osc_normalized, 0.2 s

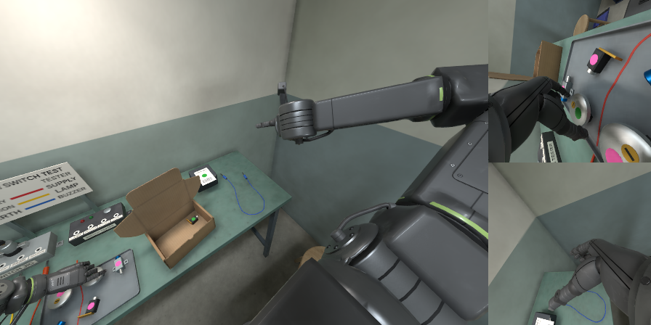R 442 -410 1261, 88 3 -47, -12 -95 -29, 81, tips 13 -10 103, 18 89 104, 3 90 105, -11 90 102, -24 88 86. L 583 249 854, 44 -15 -88, 32 95 0, 46, tips 13 1 105, 13 -79 105, 5 -37 62, -9 -34 55, -18 -33 50. Base. Camera 121 -53 1503, 61 -47 -64, -61 -79 0

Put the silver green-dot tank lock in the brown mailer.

[0.000, 0.000, 0.000, 0.000, 0.000, 0.000, -1.00, 0.000, 0.000, 0.000, 0.000, 0.000, 0.000, 0.000, 0.000, 0.000, 0.000, 0.000, 0.000, 0.000, 0.000, 0.000, 0.000, -0.002, -0.047, 0.000, 0.000, 0.000, -0.02, 0.000, -0.006, 0.000, 0.000, 0.018, 0.000, 0.000, 0.000, 0.000, 0.000, 0.000, 0.000, 0.000, 0.000, 0.000, 0.000, 0.000, 0.000]
